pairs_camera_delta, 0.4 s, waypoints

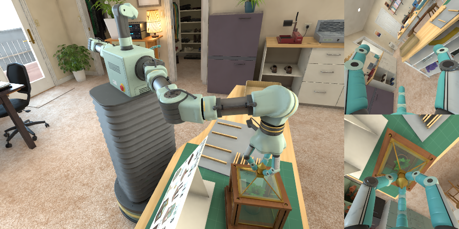R 287 169 617, 7 85 52, 97 7 -24, 22, tips 0 -19 146, 18 8 147, -15 10 146. L -109 -456 1527, 96 20 -21, -29 79 -55, 142, tips 0 82 147, 71 -41 147, -71 -41 147. Base. Camera 740, -7 -85 -52

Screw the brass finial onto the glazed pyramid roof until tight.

R: position x=+0 y=+1 z=+0 rotation rx=+0.4 ry=+4.2 rz=+2.6 grip=-14 thumb thumb_x=+0 thumb_y=+10 thumb_z=-4 index index_x=-16 index_y=-4 index_z=-7 middle middle_x=+9 middle_y=-12 middle_z=-6 | L: position x=+0 y=+0 z=+0 | base forward=-1 left=+0 turn_left=+0.0
